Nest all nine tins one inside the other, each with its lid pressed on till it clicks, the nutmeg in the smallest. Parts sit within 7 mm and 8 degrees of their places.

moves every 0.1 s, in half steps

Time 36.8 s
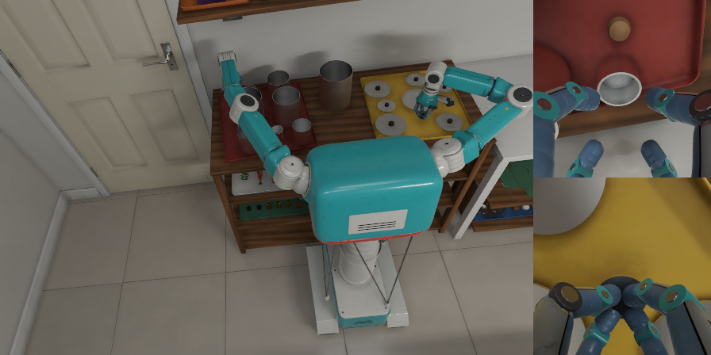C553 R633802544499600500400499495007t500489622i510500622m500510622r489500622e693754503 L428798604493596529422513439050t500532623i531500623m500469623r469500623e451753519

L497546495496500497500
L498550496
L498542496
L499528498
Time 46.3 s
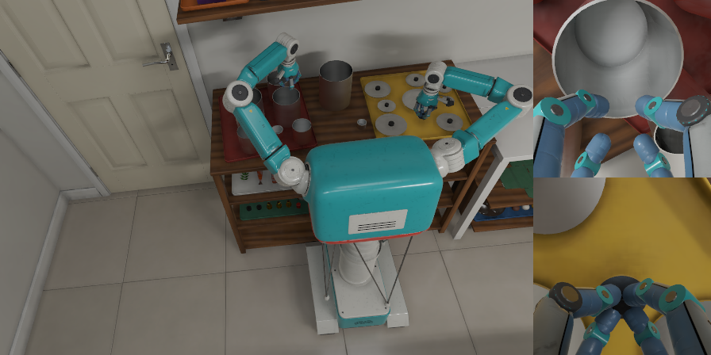C553 R633802544499600500400499495007t500489622i510500622m500510622r489500622e693754503 L491767570498598517403502475031t500523623i522500623m500478623r478500623e450724504

L399494530495514503500e476520496
L399494530497516504500e480520500
L397494531497516504500e488518503
L400496532495516503500e498520510
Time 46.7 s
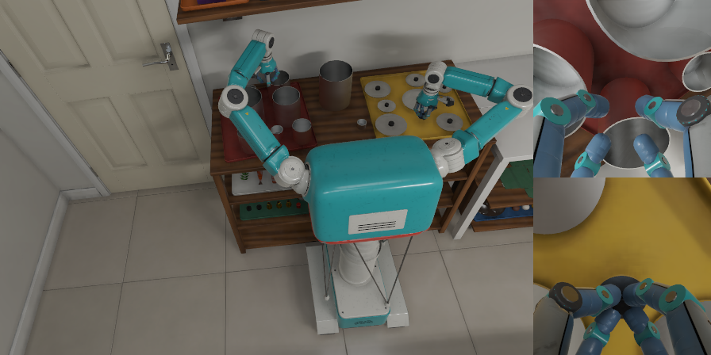C553 R633802544500600500400500495007t500489622i510500622m500510622r489500622e693754503 L469766577498599514401500486031t500523623i522500623m500478623r478500623e446729504

L400496532495516503500e504522518
L401496529497516504500e510520526
L405496527497514504500e521522530
L412496528497512504500e537524540
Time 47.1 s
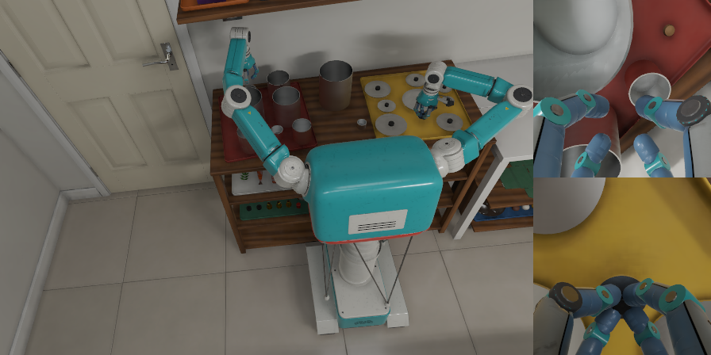C553 R633802544500600500400500495007t500489622i510500622m500510622r489500622e693754503 L447766584497599511400498497031t500523623i522500623m500478623r478500623e448733509

L415506527503514505500e532528536
L412522524511516510500e510528522
L423550521509512509500e496538511
Ri476499484r527499480 L451574514502508504500e487542510
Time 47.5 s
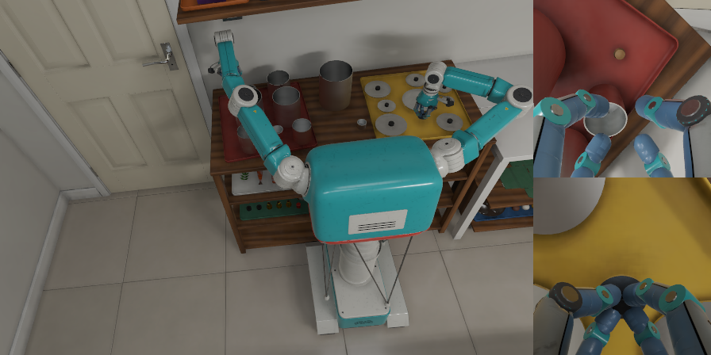C553 R633803544499600500400499495007t500489622i510500622m500510622r489500622e693754503 L431770589494599515400493506031t500523623i522500623m500478623r478500623e452740515

Ri476499484r527499480 L477594507493504499500
Ri476499484r527499480 L490602502489502496500
Ri476499484r527499480 L498592501492500497500
Ri476499484r527499480 L501572497495500498500
